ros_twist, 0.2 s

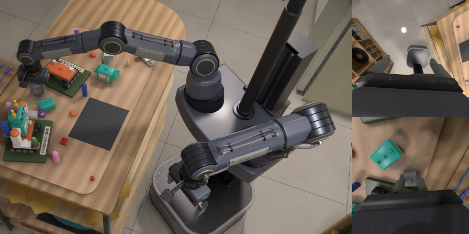R 575 -560 889, 0 0 -100, 76 -65 0, 31. L 475 198 1190, 0 0 -100, 0 -100 0, 110. Base. Camera 860 432 2237, -42 -36 -83, -79 60 13

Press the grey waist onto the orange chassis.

right_twist: {linear: {x: -0.026, y: -0.005, z: 0.094}, angular: {x: 0.00, y: 0.01, z: -0.75}}
right_gripper: {position: 0.000}
left_twist: {linear: {x: 0.000, y: 0.000, z: 0.000}, angular: {x: 0.00, y: 0.00, z: 0.00}}
left_gripper: {position: 0.110}
cmd_vel: {linear: {x: 0.000, y: 0.000}, angular: {z: 0.00}}
